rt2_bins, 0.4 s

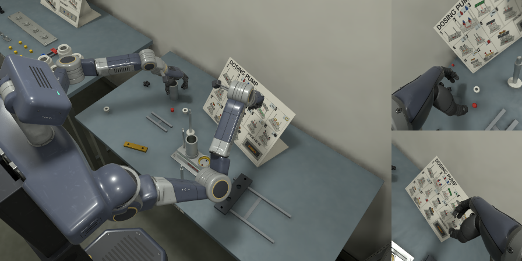R 662 -215 1173, 0 0 -100, 98 18 1, 32, tips 15 23 124, 24 70 125, 6 70 125, -10 40 66, -22 39 59. L 666 162 1031, -1 0 -100, -96 29 1, 70, tips 15 -4 125, 24 -89 126, 6 -89 126, -10 -40 66, -21 -39 59. Base. Camera -69 -629 2123, 45 41 -79, 67 -74 0

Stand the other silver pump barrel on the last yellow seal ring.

0 128 128 128 128 128 128 171 128 128 128 128 128 128 128 128 128 128 128 128 128 128 128 164 182 107 128 127 147 69 128 128 128 128 128 128 128 128 128 128 128 128 128 128 128 128 128 128
